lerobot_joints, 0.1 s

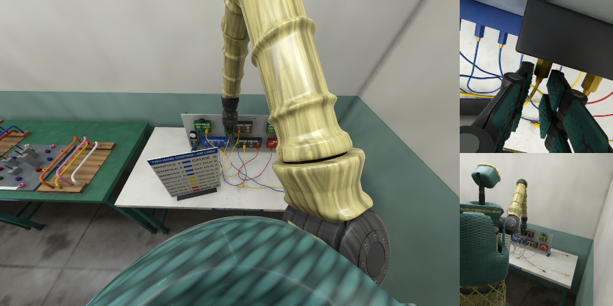R joints 134 11 -15 108 8 -23 11, 687 -428 249, 4 -2 -100, -58 -82 -1, 19. Torso joints 828. Base. Head -34 49. Camera 115 -44 873, 54 -36 -76, -56 -83 0
{"j1.pos": 133.6, "j2.pos": 10.8, "j3.pos": -14.7, "j4.pos": 108.0, "j5.pos": 7.6, "j6.pos": -22.6, "j7.pos": 10.6, "grip.pos": 17, "t1.pos": 828.2, "forward.pos": 0.0, "left.pos": 0.0, "turn_left.pos": 0.0, "pan.pos": -33.9, "tilt.pos": 49.4}

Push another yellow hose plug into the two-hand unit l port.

{"j1.pos": 133.6, "j2.pos": 10.8, "j3.pos": -14.6, "j4.pos": 108.1, "j5.pos": 7.6, "j6.pos": -22.5, "j7.pos": 10.6, "grip.pos": 27, "t1.pos": 828.2, "forward.pos": -0.3, "left.pos": 0.0, "turn_left.pos": 0.0, "pan.pos": -33.8, "tilt.pos": 49.4}
